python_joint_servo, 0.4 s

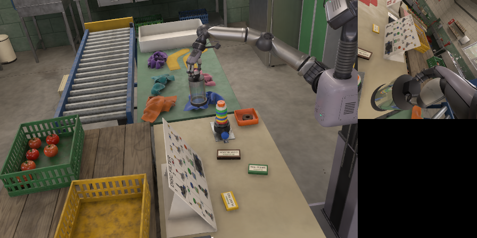R joints 127 42 44 40 -29 -76 -54, 602 -336 322, 0 0 -100, 74 67 0, 31, tips 12 16 104, 20 60 105, 5 60 105, -8 37 46. Torso joints 772. Base. Camera 750 1170 1093, -2 -83 -56, -99 10 -10
arm.servo_j([2.212, 0.732, 0.769, 0.696, -0.515, -1.326, -0.942])
arm.gripper.move(0.031)
arm.move_thumb(0.012, 0.016, 0.104)
arm.move_index(0.020, 0.060, 0.105)
arm.move_middle(0.005, 0.060, 0.105)
arm.move_ring(-0.008, 0.037, 0.046)
torso.move(0.772)
base.move(0.000, 0.000, 0.000)

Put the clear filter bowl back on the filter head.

arm.servo_j([2.184, 0.646, 0.863, 0.497, -0.428, -1.738, -1.331])
arm.gripper.move(0.016)
arm.move_thumb(0.014, 0.037, 0.099)
arm.move_index(0.019, 0.049, 0.102)
arm.move_middle(0.004, 0.049, 0.102)
